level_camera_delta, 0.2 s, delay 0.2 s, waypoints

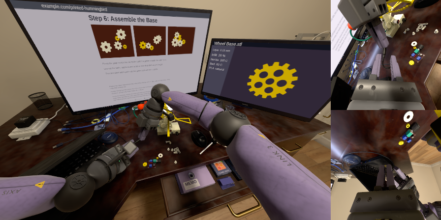R -88 319 289, -40 88 -25, 61 6 -79, 4. L -114 323 245, 36 35 86, 53 68 -50, 21. Head -15 34. Camera 423, 0 57 82, 100 0 0

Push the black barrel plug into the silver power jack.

R499500500500500500497 L501501505499500499500
